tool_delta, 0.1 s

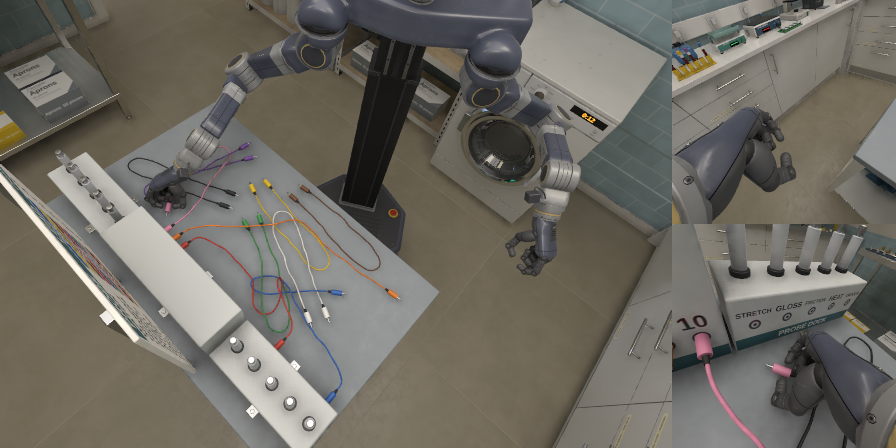R -386 986 553, -1 91 -42, -100 0 0, 14, tips 17 27 106, 17 68 108, 7 44 74, -10 40 66, -21 39 60. L 538 851 370, -39 91 -16, -38 0 92, 9, tips 17 -30 106, 18 -65 108, 7 -43 74, -10 -40 66, -21 -39 60. Base. Camera 982, 9 88 47, 100 -10 0

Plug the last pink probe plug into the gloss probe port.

R499500501500500500500t500500500i500500500m500499499l501500499 L500500500500500500501t500500500i500500500m500500500r500500500l500500500 B500500500
